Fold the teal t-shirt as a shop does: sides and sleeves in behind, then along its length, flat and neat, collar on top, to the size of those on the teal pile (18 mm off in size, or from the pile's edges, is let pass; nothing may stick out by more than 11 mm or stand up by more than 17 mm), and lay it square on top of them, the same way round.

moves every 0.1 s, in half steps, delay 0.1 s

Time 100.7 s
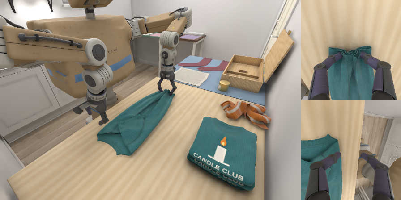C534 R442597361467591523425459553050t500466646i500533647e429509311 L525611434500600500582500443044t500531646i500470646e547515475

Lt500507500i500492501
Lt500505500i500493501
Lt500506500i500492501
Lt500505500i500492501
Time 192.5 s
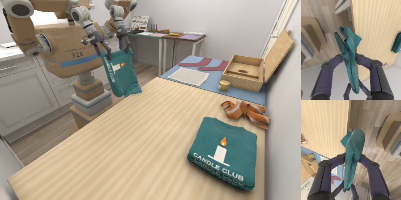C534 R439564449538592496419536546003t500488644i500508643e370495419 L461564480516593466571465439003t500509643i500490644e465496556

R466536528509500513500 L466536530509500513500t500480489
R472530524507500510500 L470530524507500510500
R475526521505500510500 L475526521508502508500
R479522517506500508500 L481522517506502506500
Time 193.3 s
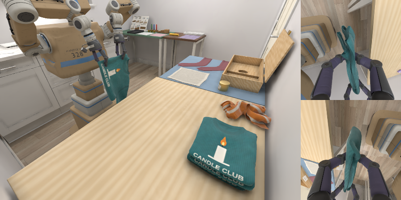C534 R431575456527596503416523549003t500489644i500508644e373499417 L452574487506596473574478436003t500509643i500490644e469501556

hold
hold
R498496500
hold
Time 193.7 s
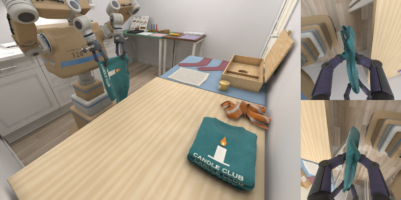C534 R430575457527596503415522548003t500489644i500508644e373499417 L452575488505596473574478436003t500509643i500490644e469501556

hold
R498498500
L498498500
hold
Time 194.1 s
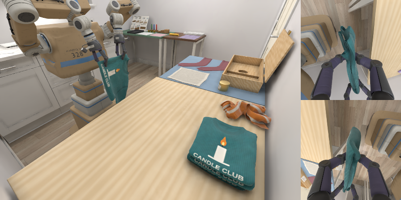C534 R430575456527596503415522548003t500489644i500508644e373499417 L452575488505596473574478436003t500509643i500490644e469501556

hold
hold
hold
hold
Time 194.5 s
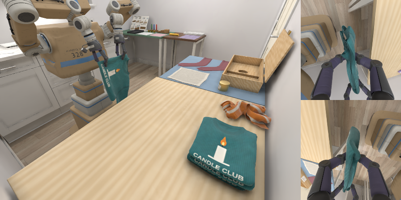C534 R430575456527596503415522548003t500489644i500508644e373499417 L452575487505596473574478436003t500509643i500490644e469501556

hold
R498498500
hold
hold
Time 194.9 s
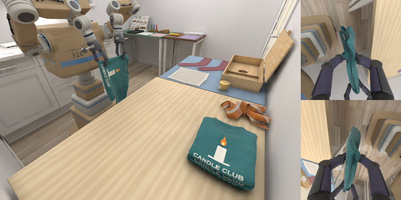C534 R431575456527596503415522548003t500489644i500508644e373499417 L452575487505596473574478436003t500509643i500490644e469501556

hold
hold
hold
hold
hold
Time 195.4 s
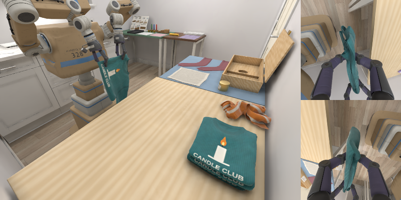C534 R431575456527596503415522548003t500489644i500508644e373499417 L452575487505596473574478436003t500509643i500490644e469501556

hold
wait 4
B503499500
B507498500
B513497500
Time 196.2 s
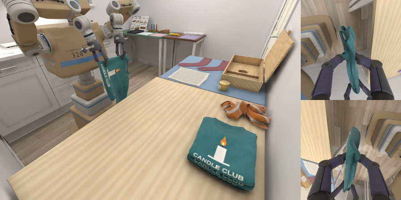C534 R431575456527596503415522548003t500489644i500508644e374499416 L452575487505596473574478436003t500509643i500490644e470501555

B519496500
B525494500
B529493500
B533492500
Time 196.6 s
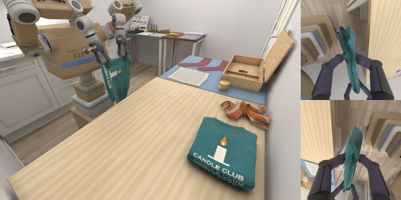C534 R437575449527596503415522548003t500489644i500508644e381500408 L458575480505596473574478436003t500509643i500490644e476501547

B537491500
B541490500
B544490501
B546489501
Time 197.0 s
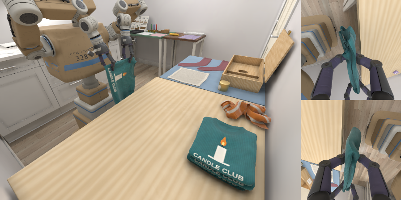C534 R448575437527596503415522548003t500489644i500508644e392500396 L469575468505596473574478436003t500509643i500490644e487501535

B548488500
B548488500
B548489500
B549489500
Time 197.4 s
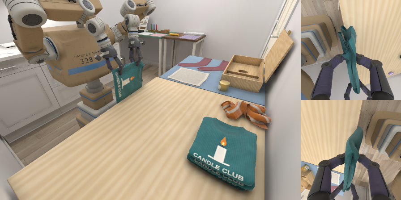C534 R461575422527596503415522548003t500489644i500508644e406499380 L482575453505596473574478436003t500509643i500490644e501501519

B548489500
B544489500
L496496502 B542489500
B540490500
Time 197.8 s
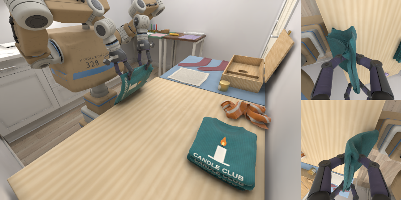C534 R474575407527596503415522548003t500489644i500508644e419499365 L496575438505596473574478436003t500509643i500490644e514501504

B535492500
B532493500
B527494500
B523494500
